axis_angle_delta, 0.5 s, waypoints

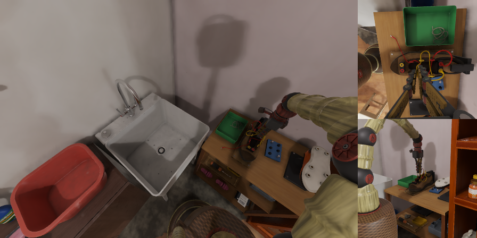R 622 93 174, 1 0 -100, 100 0 1, 5. Base. Head 39 54. Camera 35 238 841, 46 37 -81, 62 -78 0

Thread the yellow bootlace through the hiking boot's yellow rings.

position: 0.1 -0.4 -0.2; rotation: -0.03 0.04 -1.00 0.8; gripper: 0.0
base: 0.0 0.0 0.0
head: -0.1 0.0
